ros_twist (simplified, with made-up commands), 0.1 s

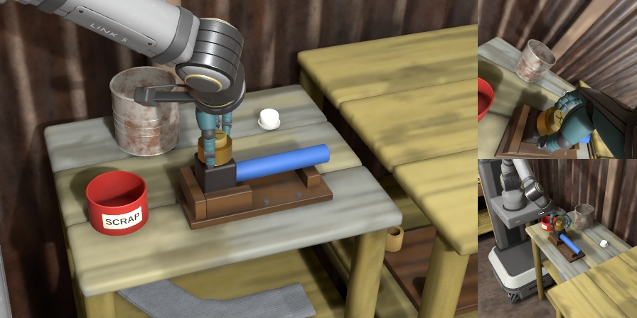R 470 61 100, -1 -1 -100, 47 88 -1, 56, tips 13 5 104, 18 74 105, 3 73 105. Base. Camera 214 -709 666, 29 76 -59, 94 -35 1

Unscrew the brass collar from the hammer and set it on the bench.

twist: {linear: {x: -0.007, y: -0.002, z: 0.001}, angular: {x: 0.00, y: 0.05, z: -1.59}}
gripper: {position: 0.056}
thumb: {thumb_x: 0.000, thumb_y: 0.000, thumb_z: 0.000}
index: {index_x: 0.000, index_y: 0.000, index_z: 0.000}
middle: {middle_x: 0.000, middle_y: 0.000, middle_z: 0.000}
cmd_vel: {linear: {x: 0.000, y: 0.000}, angular: {z: 0.00}}
